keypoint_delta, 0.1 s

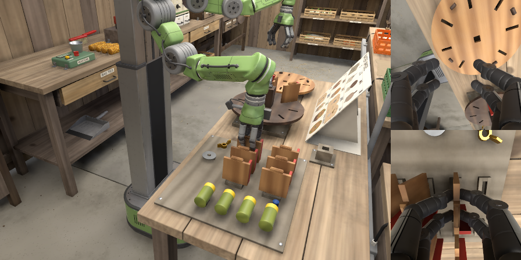R 182 528 796, 0 100 0, 44 0 90, 1, tips 18 -7 146, 18 9 146, -18 9 146, -18 -8 146. L 429 387 1508, -10 99 -9, 69 0 -72, 50, tips 18 33 147, 18 -33 147, -18 -33 147, -18 33 147. Base. Camera 1414, 1 52 86, 100 -1 0

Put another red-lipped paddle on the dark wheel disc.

R500496500502500503498500495t500499501i500501501m500500500r500499501 L500500500503500497497500503t500500500m500500500r500500500 B500500500
